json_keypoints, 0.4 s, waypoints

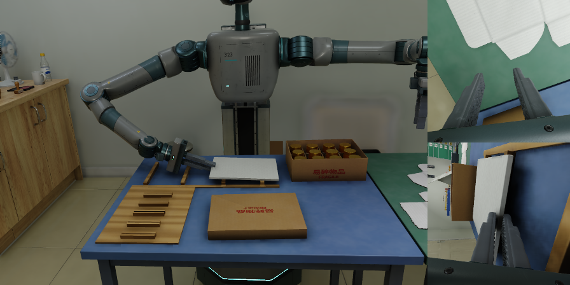R 389 -119 24, -1 94 -34, 0 -34 -94, 10. L 382 621 185, 0 0 -100, 97 -22 0, 47. Base. Camera 1677 62 603, -93 -12 -35, -11 99 -5
{"right": {"points": [390.0, -231.6, 64.8, 388.6, -113.5, 38.7, 388.7, -123.7, 10.0]}, "left": {"points": [382.2, 621.1, 305.3, 414.2, 613.6, 185.2, 349.3, 628.5, 185.4]}, "base": [0.0, 0.0, 0.000]}

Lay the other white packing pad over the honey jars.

{"right": {"points": [390.3, -221.7, 139.0, 389.0, -104.4, 110.3, 389.1, -113.6, 85.1]}, "left": {"points": [382.3, 621.1, 305.2, 414.3, 613.7, 185.1, 349.4, 628.5, 185.4]}, "base": [-0.2, -0.2, 0.000]}
